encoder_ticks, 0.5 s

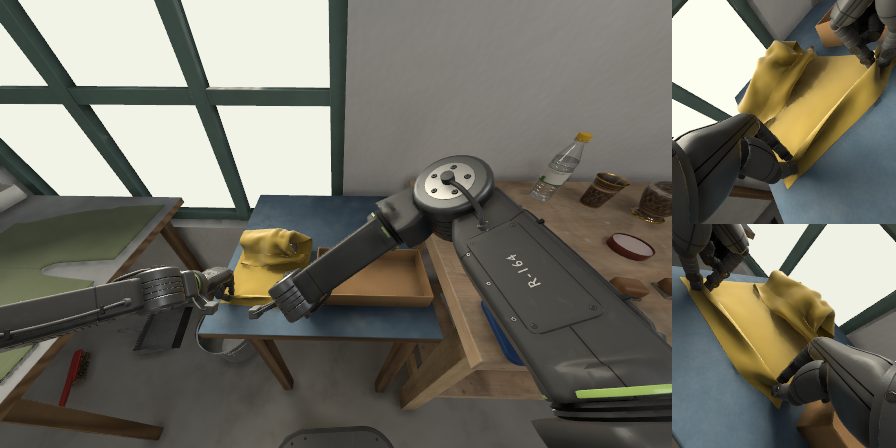R joints 98 -2 -123 107 -133 66 -64, 429 93 13, 0 0 -100, 98 19 0, 0, tips 12 32 105, 14 42 105, 5 37 55, -8 34 50, -18 33 45. L joints 85 75 -114 126 37 -43 60, 443 260 13, 0 -1 -100, -97 26 -1, 0, tips 13 -30 105, 14 -41 105, 5 -37 53, -8 -34 48, -18 -34 43. Torso joints 667. Base. Camera 134 -2 542, 73 -3 -68, -4 -100 0
3166,2030,644,3265,538,2801,1325,0,12,32,105,14,42,105,5,37,55,-8,34,50,-18,33,45,3018,2900,753,3479,2470,1558,2731,0,13,-30,105,14,-41,105,5,-37,53,-8,-34,48,-18,-34,43,667,0,0,2048

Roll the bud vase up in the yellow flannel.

3195,2046,659,3264,567,2792,1293,0,15,52,97,18,24,97,5,37,53,-8,35,48,-18,35,43,3048,2897,771,3472,2527,1542,2698,0,15,-51,97,18,-22,95,5,-37,53,-8,-35,47,-18,-34,43,667,0,0,2048
